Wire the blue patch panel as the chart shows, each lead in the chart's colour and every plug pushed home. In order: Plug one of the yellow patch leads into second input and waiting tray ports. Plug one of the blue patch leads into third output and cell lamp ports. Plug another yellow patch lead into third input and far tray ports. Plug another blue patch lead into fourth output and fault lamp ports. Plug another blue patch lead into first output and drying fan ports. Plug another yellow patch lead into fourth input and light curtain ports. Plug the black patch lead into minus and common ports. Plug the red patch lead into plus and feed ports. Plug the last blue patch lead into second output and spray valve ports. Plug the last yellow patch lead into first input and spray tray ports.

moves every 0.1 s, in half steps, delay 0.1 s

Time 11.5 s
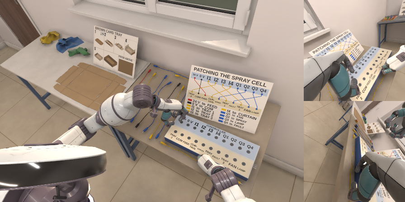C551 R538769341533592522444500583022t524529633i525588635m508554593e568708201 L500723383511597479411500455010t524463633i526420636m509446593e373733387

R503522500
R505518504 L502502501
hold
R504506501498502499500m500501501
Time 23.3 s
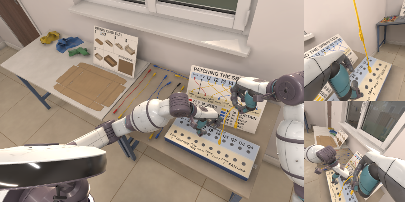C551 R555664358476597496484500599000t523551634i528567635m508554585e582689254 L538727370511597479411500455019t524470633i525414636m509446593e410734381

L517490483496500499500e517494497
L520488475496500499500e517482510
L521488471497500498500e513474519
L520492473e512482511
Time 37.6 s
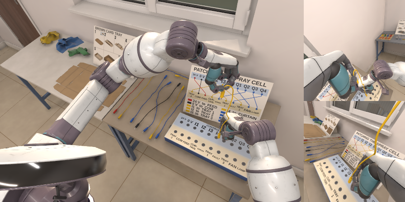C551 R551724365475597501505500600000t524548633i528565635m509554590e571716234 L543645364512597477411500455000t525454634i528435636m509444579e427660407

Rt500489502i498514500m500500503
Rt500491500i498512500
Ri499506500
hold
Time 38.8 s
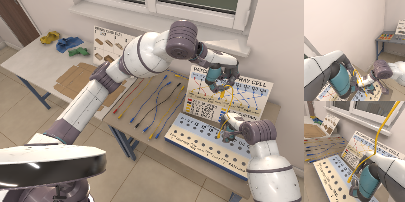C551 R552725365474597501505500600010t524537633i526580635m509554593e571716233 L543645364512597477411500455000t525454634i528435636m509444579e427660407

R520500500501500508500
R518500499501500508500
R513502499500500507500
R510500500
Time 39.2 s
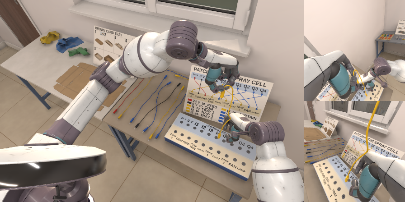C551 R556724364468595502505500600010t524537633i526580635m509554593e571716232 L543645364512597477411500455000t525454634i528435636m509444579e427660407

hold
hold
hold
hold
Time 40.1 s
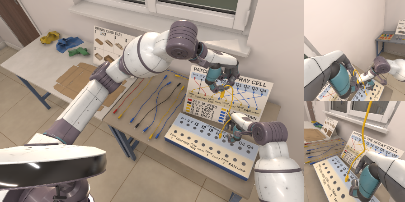C551 R557725365468595501505500600010t524537633i526580635m509554593e571716232 L543645364512597477411500455000t525454634i528435636m509444579e427660407

R493500500t500504500i500497500
R487500498t500506500i501495500
R477500498
R473500500i501495500
R474500501i500495500
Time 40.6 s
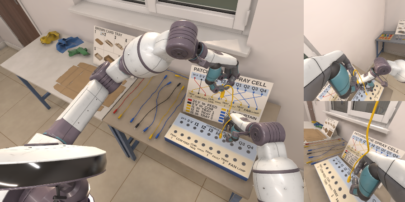C551 R553725364468595501505500600002t524542633i527575635m509554593e570717232 L543645364512597477411500455000t525454634i528435636m509444579e427660407

R483500500t500502500i500495500
R493500500t500503500i500495500
R497500500t500504500i501495500
Rt500504500i501495500
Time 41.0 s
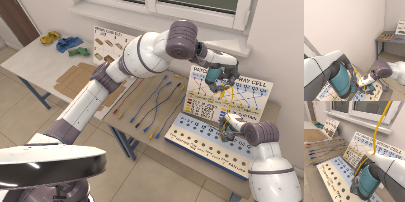C551 R550724364468595501505500600000t524544633i527570635m509554593e570717232 L543645364512597477411500455000t525454634i528435636m509444579e427660407

Rt500504500
Rt500504500i501495499
Rt500505499
Rt500502499i500497499
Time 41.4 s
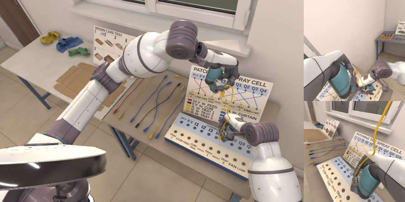C551 R550724364468595501505500600000t524547634i528566637m509554593e570717233 L543645364512597477411500455000t525454634i528435636m509444579e427660407

Rt500504497i500495497m500500497
Rt501505497m500499496
Ri501494497m500500496
Rm500500496
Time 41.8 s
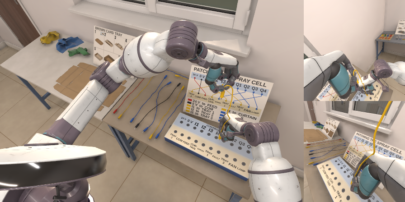C551 R550724364468595501505500600000t524547634i528566636m509554590e570717233 L543645364512597477411500455000t525454634i528435636m509444579e427660407

Rm500500496
Rm500500496 L499500502
Rm500500496 L492506507
L482514514
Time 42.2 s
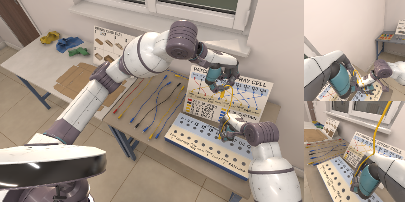C551 R550724364468595501505500600000t524547634i528566636m509554585e570717233 L543645364512597477411500455000t525454634i528435636m509444579e427660407

Rm500500496 L466524527
L450534538
L437544548
Rm500501498 L428548554
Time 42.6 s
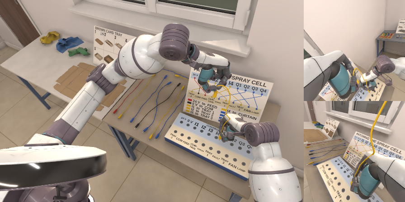C551 R550724364468595502505500600000t524547634i528566636m509554581e570717232 L536650370512597477411500455000t525454634i528435636m509444579e419665410

L426550557
L427550556
L427552556e404534509
L427552556e405534505
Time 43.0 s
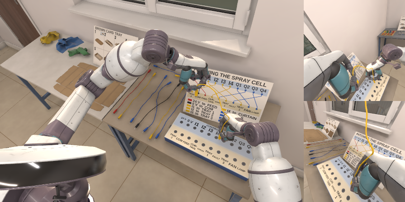C551 R550724364468595502505500600000t524547634i528566636m509555579e570717232 L519662383513597477411501455000t525454634i528435636m509444579e395677414

R495502506500498497500 L431554554e410536498
R491506516500496497500 L436558550500502503500
R484514528500492497500 L448566541502506501500
R477522542500490497500 L463578530500508503500
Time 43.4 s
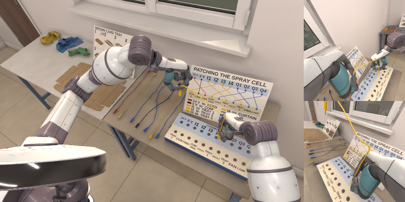C551 R549725367469595501503500600000t524547634i528566636m509555579e569718236 L504674394512597477410501456000t525454634i528435636m509444579e376685413

R467528555498486496500 L480590517502512504500
R463530565499482494500 L493600510503516502500
R459532567500480493500 L499606502503516502500
R460532565500482493500 L500604500505516504500
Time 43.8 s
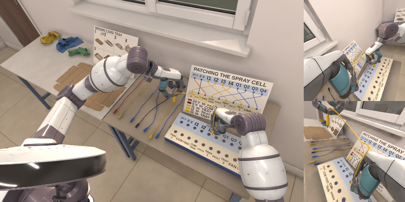C551 R542732379472596496491501600000t524547634i528566636m509555579e566722252 L500694398508597478406500465000t525454634i528435636m509444579e368696409

R466536557499484494500 L500604500505516504500e480538483
R471540546501488496500 L501604498503516502500e480536483
R480542530501492496500 L501600498502512501500
R488540516 L503594500502508501500
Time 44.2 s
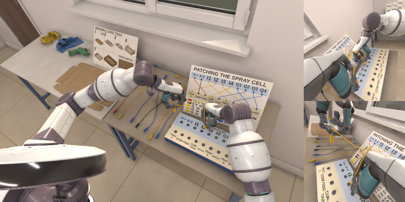C551 R535740390476597493481502598000t524547634i528566636m509555579e562725263 L500717398503598480403498476000t525454634i528435636m509444579e365704405

R495534506 L501582498502506501500
R499528502 L500568497
R501518498 L500548500
R500510500 L500532500
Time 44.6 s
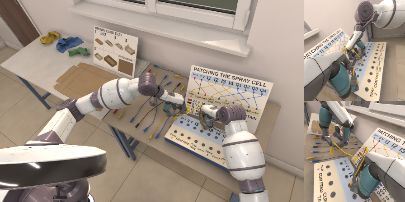C551 R534746391477597493480503598000t524547634i528566636m509555579e561727263 L500732398502598481402498480000t525454634i528435636m509444579e363709402

R500504500 L500514500
hold
R500500500500498500500 L500498500501500498500
hold
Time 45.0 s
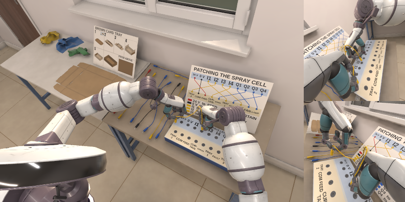C551 R534747391477597493480502598000t524547634i528566636m509555579e561727262 L500736398502598481402498480000t525454634i528435636m509444579e363711401

R500500500500500500500
hold
hold
R498506506
R497512510
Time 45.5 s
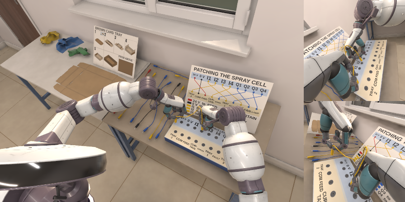C551 R534748392477597493479502598000t524547634i528566636m509555579e561727262 L500736398502598481402498480000t525454634i528435636m509444579e362711401

R497512508
R499510502
R500512500502500501500
R500514497504500501500
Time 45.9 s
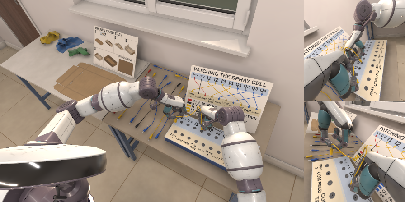C551 R534751393477597493479502598000t524547634i528566636m509555579e559729263 L500736398502598481402498480000t525454634i528435636m509444579e362711401

R503514492512500504500
R505514486519500509500
R504514488515500506500
R502512494508500503500
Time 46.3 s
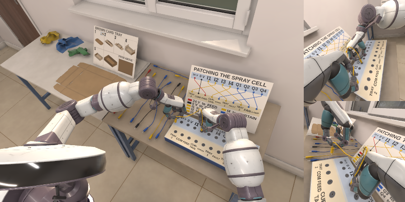C551 R534752391473596503479491597000t524547634i528566636m509555579e558732256 L500736398502598481402499480000t525454634i528435636m509444579e362711401

R500508500
hold
hold
hold
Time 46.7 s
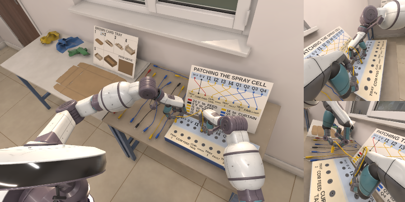C551 R534752391473596504479490597000t524547634i528566636m509555579e558732255 L500736398502598481402498480000t525454634i528435636m509444579e362711401

R498510499504502488500
R496516499505504476500
R492522497506502472500
R494526498503502475500
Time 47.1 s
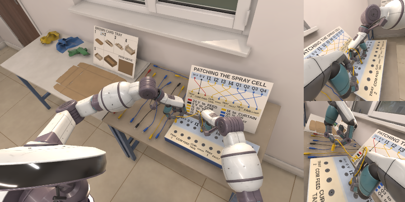C551 R534753392483598507480489597000t525546634i528566636m509555579e558732254 L500736398502598481402499480000t525454634i528435636m509444579e362711401

R498536499502502484500
R501542498
R501538498
R501532498
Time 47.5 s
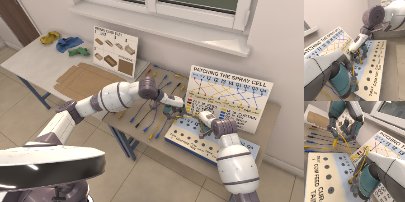C551 R535756391493599509480489597000t524545633i528567635m509555579e558733253 L500736397502598481402499480000t525454634i528435636m509444579e362711401

R500518500
R497510500
R496508499
hold
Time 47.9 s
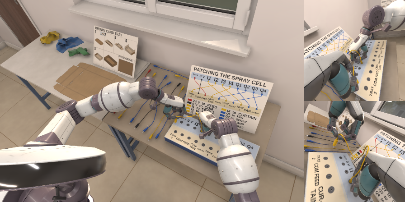C551 R535756391493599509480490597000t524545634i528566636m509555579e558733253 L500736398502598481402498480000t525454634i528435636m509444579e362711401

hold
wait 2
R498510499t500504500i500497500m500500501
R498508499t500492510i497511510m500499506
Rt499475518i495529517m500500507
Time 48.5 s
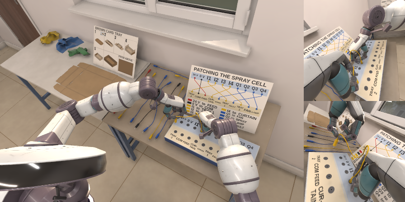C551 R535756391493599509480490597000t524546634i527566636m509555579e558733253 L500736398502598481402498480000t525454634i528435636m509444579e362711401

Rt495472516i495534515m500498510
Rt494462514m500500509
Rt501477505i499512502
Rt499491501
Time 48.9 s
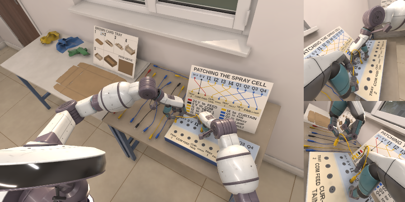C551 R534757391493599509480490597037t520519652i522600654m509553590e558733253 L500736398502598481402498480000t525454634i528435636m509444579e362711401

Rt502495500
Ri500501500
Rt502497500
hold
